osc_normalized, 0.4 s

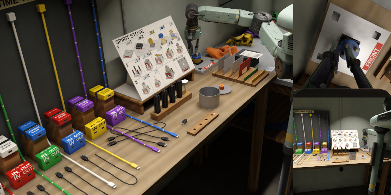R 819 2 952, 10 -15 -98, -83 -55 0, 15. Base. Camera -483 1326 1703, 70 -52 -49, -63 -78 -8

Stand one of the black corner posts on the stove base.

[-0.166, 0.054, 0.363, 0.001, 0.000, -0.007, 0.37, 0.000, 0.000, 0.000]
